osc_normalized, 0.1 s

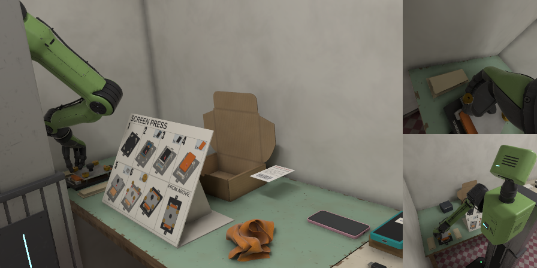R 285 -409 50, -2 8 -100, 38 -92 -9, 27, tips 14 25 124, 24 68 126, 6 66 125, -10 42 60. Base. Camera -1096 344 528, 66 -70 -26, -74 -66 -10

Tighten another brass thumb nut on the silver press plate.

[0.003, 0.005, 0.002, -0.026, -0.009, 0.222, 0.42, 0.000, 0.000, 0.000, 0.000, 0.000, 0.000, 0.004, 0.010, 0.003, 0.000, 0.000, 0.000, 0.000, 0.000, 0.000]
